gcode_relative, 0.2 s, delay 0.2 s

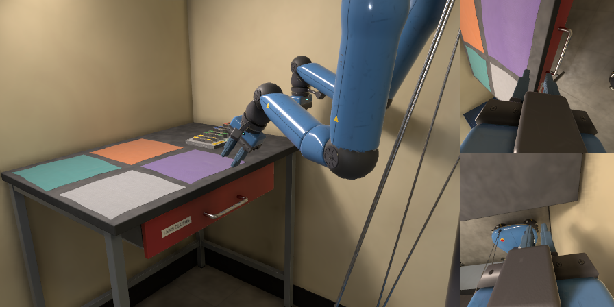R 522 -358 873, 0 0 -100, 0 -100 0, 18. L 512 60 872, 57 0 -82, -82 0 -57, 32. Base. Camera -162 889 1210, 60 -74 -29, -78 -63 -3

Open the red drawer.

M100 (base) -23.0 -0.2 0.1
